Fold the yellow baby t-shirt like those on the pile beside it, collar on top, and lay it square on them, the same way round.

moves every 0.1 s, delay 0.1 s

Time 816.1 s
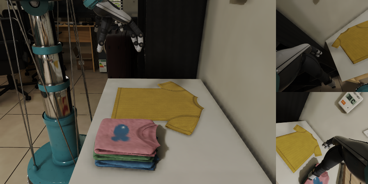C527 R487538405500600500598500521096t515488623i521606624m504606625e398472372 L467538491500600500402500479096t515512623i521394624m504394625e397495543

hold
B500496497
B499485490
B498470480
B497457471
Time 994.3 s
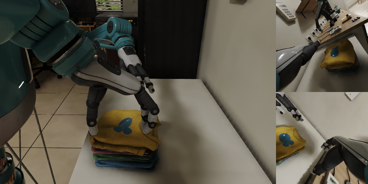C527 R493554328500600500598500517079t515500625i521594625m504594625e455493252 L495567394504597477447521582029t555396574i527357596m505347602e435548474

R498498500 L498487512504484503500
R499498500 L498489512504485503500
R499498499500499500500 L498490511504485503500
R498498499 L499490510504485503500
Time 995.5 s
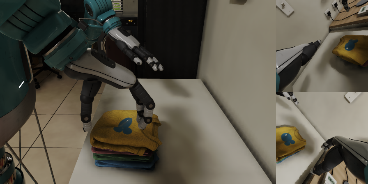C527 R492551327500600500598500520079t515500625i521594625m504594625e454490251 L493556406502600497407503537029t555396574i527357596m505347602e441546473

R499499500500499500500 L499498505503491502500
R499498500 L499498504502492501500
R499499500 L500499502501495501500
L500500501
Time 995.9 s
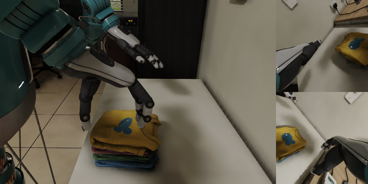C527 R491551327501600500598500520079t515500625i521594625m504594625e453490250 L493556408500600499403500526029t555396574i527357596m505347602e443546471

hold
hold
hold
hold
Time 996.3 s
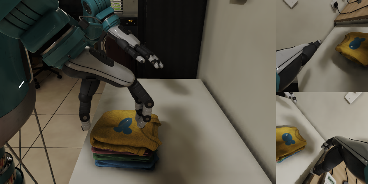C527 R491551327500600500598500520079t515500625i521594625m504594625e453490250 L493556408500600500403500526029t555396574i527357596m505347602e443545471

hold
hold
hold
hold
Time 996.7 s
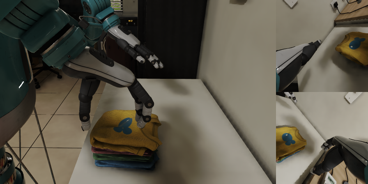C527 R491551327500600500598500520079t515500625i521594625m504594625e453490250 L493556408500600500403500526029t555396574i527357596m505347602e443545471

hold
hold
hold
hold
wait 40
done
